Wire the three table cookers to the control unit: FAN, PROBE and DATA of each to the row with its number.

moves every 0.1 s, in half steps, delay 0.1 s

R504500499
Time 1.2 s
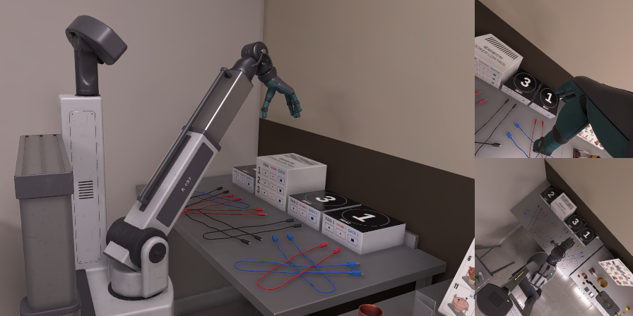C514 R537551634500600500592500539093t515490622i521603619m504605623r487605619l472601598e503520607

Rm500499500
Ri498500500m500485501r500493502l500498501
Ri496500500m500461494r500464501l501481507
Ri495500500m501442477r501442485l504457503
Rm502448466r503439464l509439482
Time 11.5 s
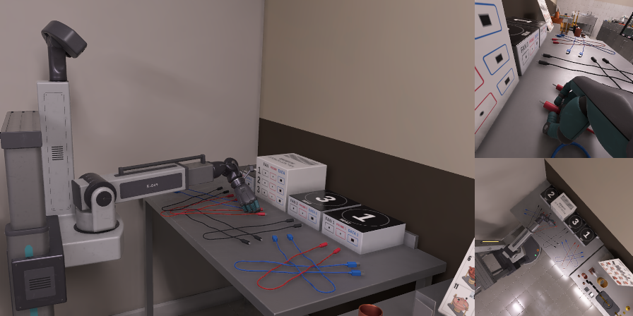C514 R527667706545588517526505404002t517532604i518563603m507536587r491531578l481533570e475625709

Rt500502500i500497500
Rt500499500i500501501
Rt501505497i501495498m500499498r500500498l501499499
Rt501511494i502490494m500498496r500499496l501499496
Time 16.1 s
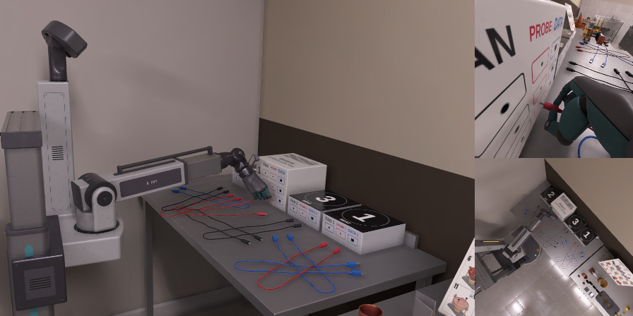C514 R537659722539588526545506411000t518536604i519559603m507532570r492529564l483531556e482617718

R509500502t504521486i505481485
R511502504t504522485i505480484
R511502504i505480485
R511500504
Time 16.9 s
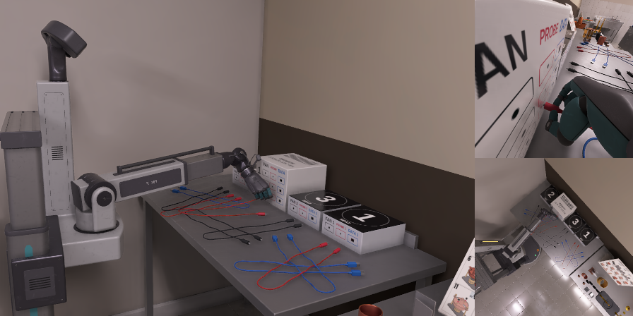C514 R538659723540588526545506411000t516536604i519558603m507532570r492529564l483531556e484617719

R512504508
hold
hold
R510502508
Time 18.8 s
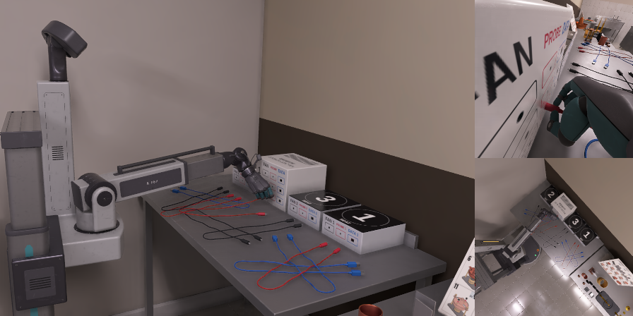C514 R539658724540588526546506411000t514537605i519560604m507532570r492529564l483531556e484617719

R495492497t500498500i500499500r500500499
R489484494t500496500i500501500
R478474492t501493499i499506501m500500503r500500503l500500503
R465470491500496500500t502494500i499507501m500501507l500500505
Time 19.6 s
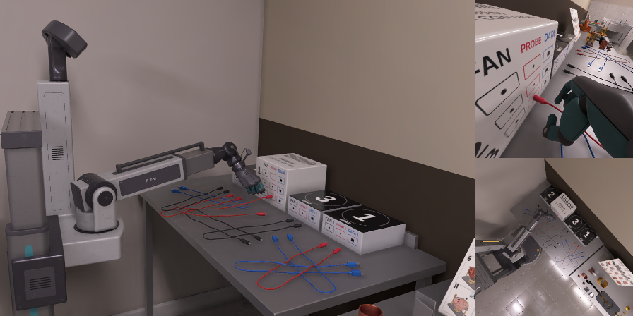C514 R526652724535589529555505416007t516528604i518567605m507534579r492529572l482531564e471612716

R408504520497468505500m500501503r500501503l500500505
R412508519495468505500m500501503r500501503
R434518518497474505500r500501503
R461526517499484504500t501499499i500501500m500501503l500501502
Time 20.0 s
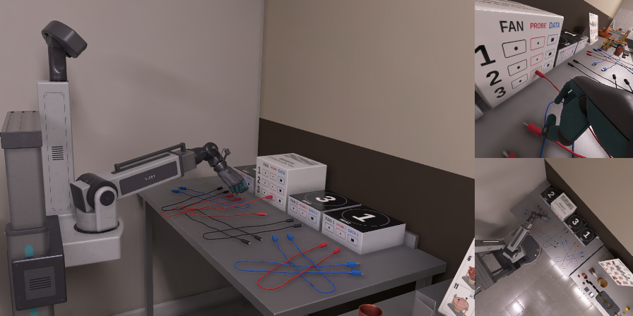C514 R505654728525591533573504432008t517528604i518567605m507535584r492531576l482531568e452612711

R484526512500492502500
R501522506
R505514503
hold
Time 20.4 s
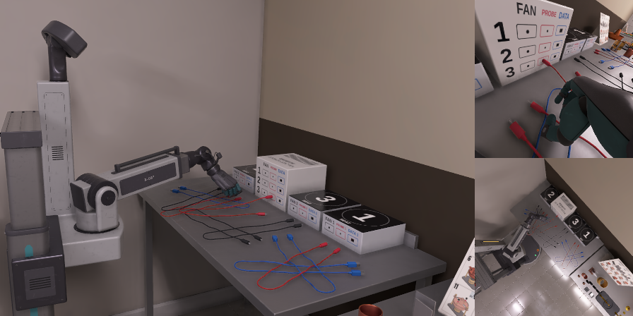C514 R500659731522591534578505438010t518527603i518568605m507536587r492531578l482532570e448617711

hold
hold
R509504504500504500500
R515508511498508500500
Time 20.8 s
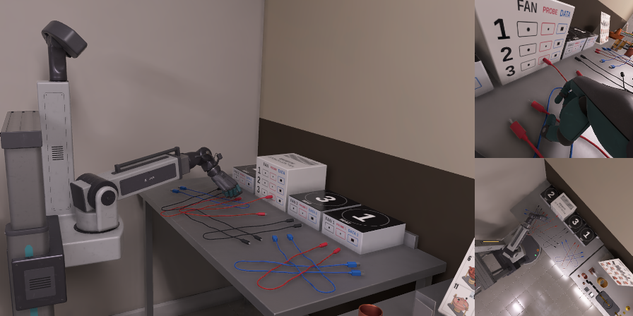C514 R500660731522591534578505438010t518527603i518568605m507536587r492531578l482532570e448617711

R522514518498514502500
R527520523500518502500
R522524518500514500500
R512524508500508500500
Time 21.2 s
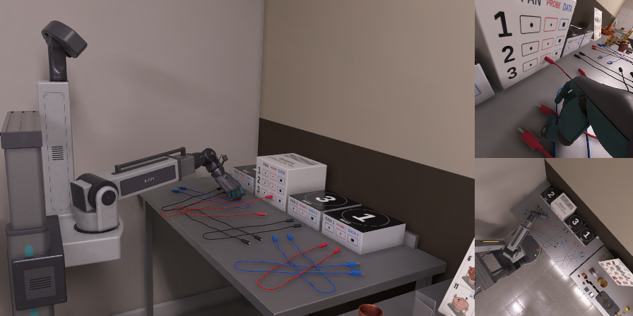C514 R504662735524592532572505431010t518527603i518568605m507536587r492531578l482532570e453619718

R505520503
R502516500
R502510498
Ri499500501
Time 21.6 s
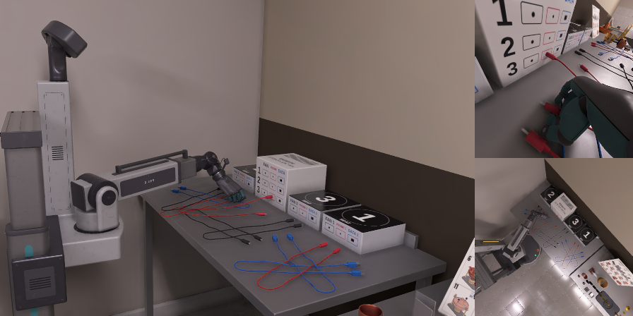C514 R505667737525592531569505428010t518527603i518568604m507536587r492531578l482532570e454623721

hold
Ri499501502
hold
R500506500
Rt499501501i499500502
Rt500505501i500497501
hold
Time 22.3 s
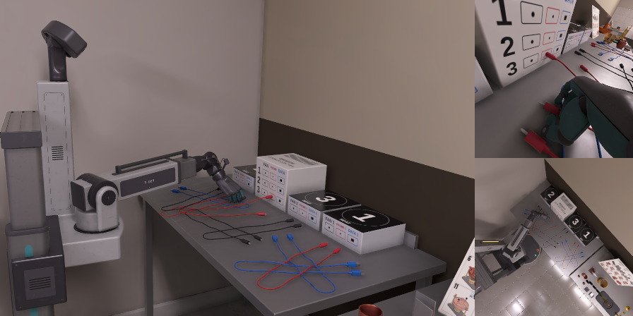C514 R505667736525592531569505428009t518527604i518566604m507536587r492531578l482532570e454623721

Rt500504500i500496501
Rt500503499i500496500
Ri500496500
Rt500502500i501496500
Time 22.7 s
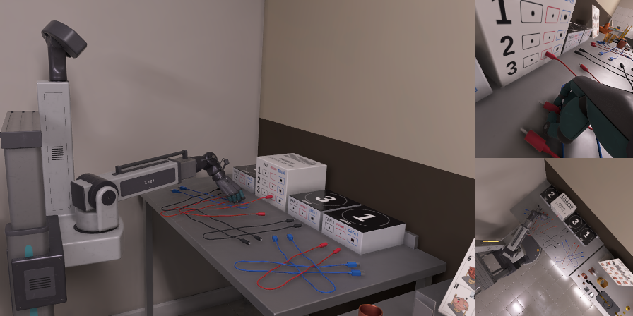C514 R505667736525592531569505428001t518533604i519561603m507536587r492531578l482532570e454623721

R502504500t500499500i500501501
Rt500505498i501496498m500499498r500500498l501500499
Rt501511494i502490494m500498496r500499496l501500497
R502502500t501515492i502486492m500498496l502499496
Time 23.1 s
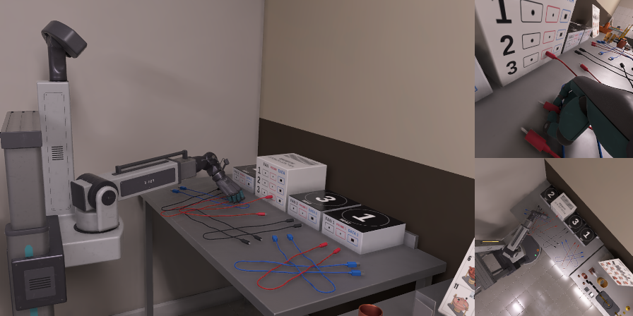C514 R505667736525592531569505428000t518534603i519559603m507536586r492531577l482532569e454623721

R504496499i502487492m500498496r500499496l502499496
R504488499t502516492i502485491m500498496r500499496l502500496
R502476498t501512493i500489494m500498496r500499496l501500496
R502468498t501507496i500494497m500499496r500499496l501499496
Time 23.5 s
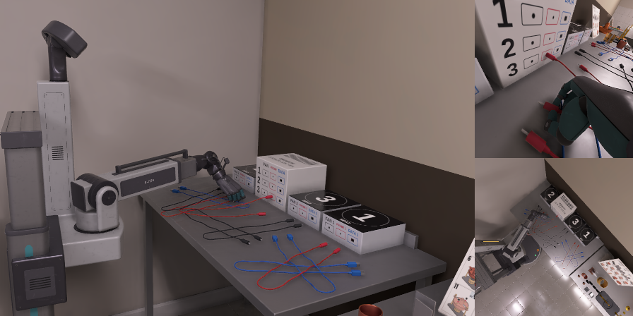C514 R505666737525592531569505428000t518535604i520557603m507533581r492530573l483531564e454622721

R502472500m500499496r500499496l500499496
R502480500i498493496m500499496r500499496l500500496
Rm500499496r500499496
Rm500499496r500499496
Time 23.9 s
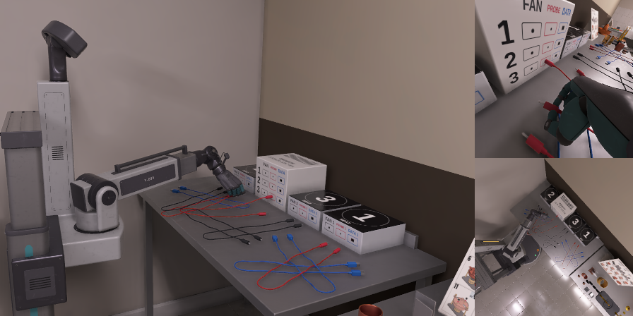C514 R505660737525592531569505428000t518536605i519559603m507532576r492529568l483530559e454617721

hold
Rm500500498r500500497l501500499
R502498498
R507494494500502500500m500501498
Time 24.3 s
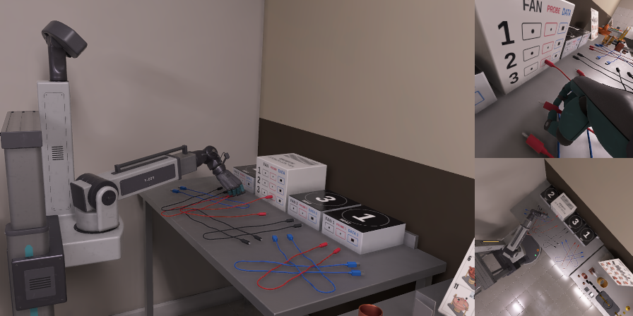C514 R505660737525592531569505428000t518536604i519559604m507531572r492528566l483531557e454617721

R516486488500506500500
R528474478500510500500
R540462467500512500500
R552456456500516500500
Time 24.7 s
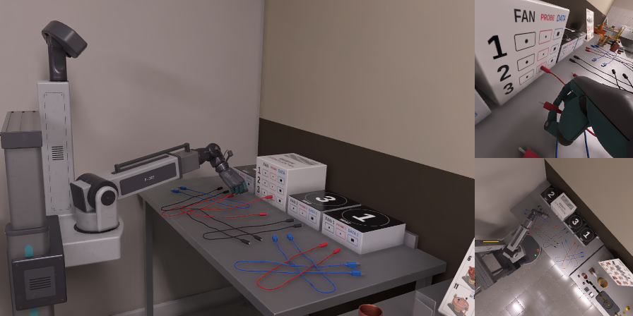C514 R510656733527592529565505424000t518536604i519559604m507532571r492528565l484531557e457614720

R561452450500520500500
R562454448500520500500t501508495m500501499r499501498
R559458451500518500500
R548478465500514498500t501507495
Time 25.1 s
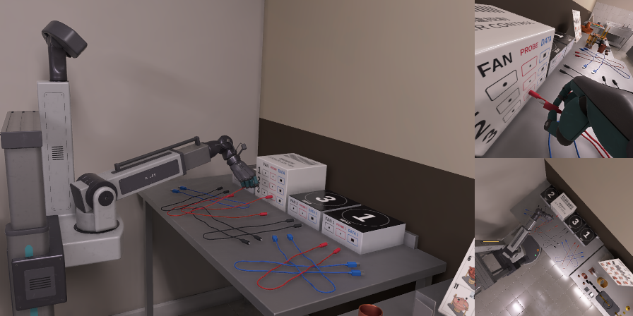C514 R523646722530592526554506416000t518536604i519559604m507532570r492528565l484531557e469606716

R536500478500510498500
R522512489r500500498l500500501
R512518497
hold
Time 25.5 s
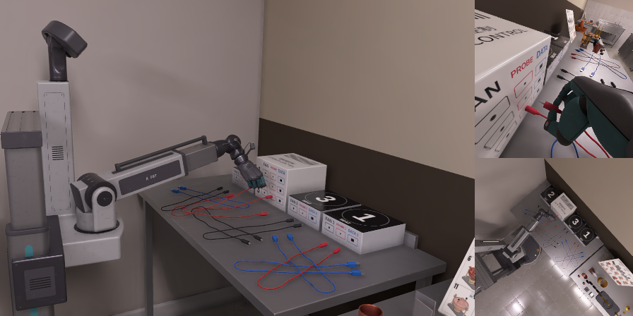C514 R529645718532592524549505413000t518536604i519559604m507533570r492529565l483531556e477604714

hold
R500500500
hold
R502500502
R511500506
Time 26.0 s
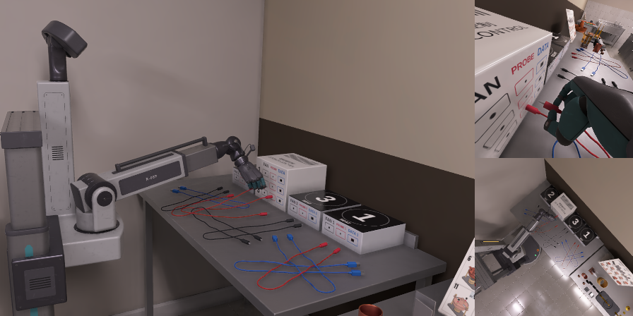C514 R529647718533592524549505413000t518536604i519559604m507533570r492529564l483531557e477606714

R521500510500498502500
R525500511499498504500
R523500511498498502500
R516500509
